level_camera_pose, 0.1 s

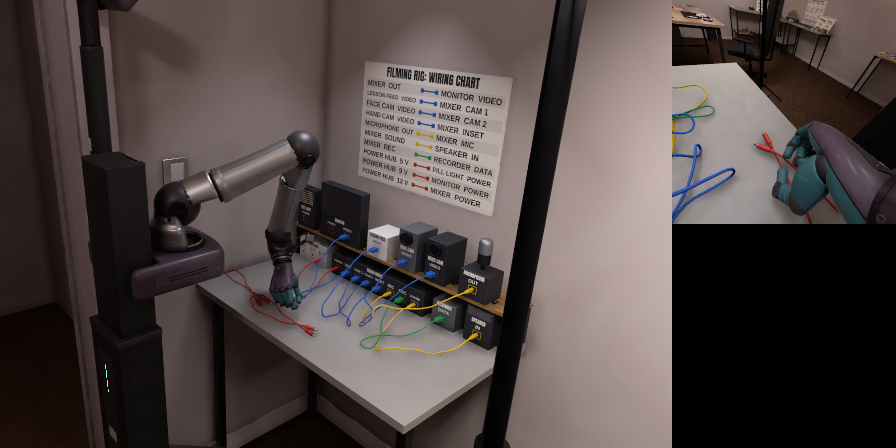R -74 808 1484, 41 91 -8, -19 0 -98, 6, tips 17 32 106, 18 62 108, 6 43 74, -10 40 66, -21 39 59. Base. Camera 858, 2 34 94, 100 -5 0
R482702621541591492481500402006t500500500i500500500m500500500r500500500l500500500 B500500500

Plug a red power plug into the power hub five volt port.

R482703614539591489474500403006t500499500l501500499
